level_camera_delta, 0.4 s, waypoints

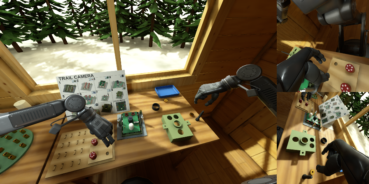R 358 392 368, -1 100 0, -96 -1 29, 23, tips 15 20 125, 15 73 126, 6 44 74, -10 40 66, -21 39 59. L -161 473 198, 0 100 1, -88 0 48, 39, tips 15 -19 124, 24 -73 125, 6 -73 125, -10 -40 65, -21 -39 57. Base. Camera 566, 0 65 76, 100 -1 0

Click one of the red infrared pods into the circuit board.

R500500499t500500500i500499500m500500500r500500500l500500500 L444530456499495501499t500500500i500500500m500500500r500500501l500500501 B500500500
